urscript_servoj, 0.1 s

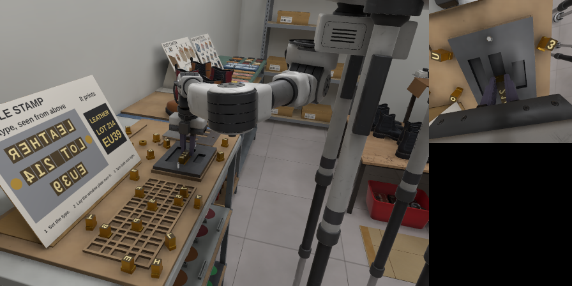R joints -73 91 98 136 94 83 26, 573 31 51, 0 -1 -100, -100 -1 0, 17. Torso joints 683. Base. Camera 268 891 502, 22 -88 -42, -96 -27 6
servoj([-1.2752, 1.5960, 1.7054, 2.3689, 1.6463, 1.4531, 0.4599])
rq_move(215)
set_torso([0.683])
set_base([0.000, 0.000, 0.0000])

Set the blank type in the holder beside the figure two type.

servoj([-1.2758, 1.5965, 1.7056, 2.3688, 1.6467, 1.4540, 0.4605])
rq_move(189)
set_base([0.000, 0.000, 0.0002])
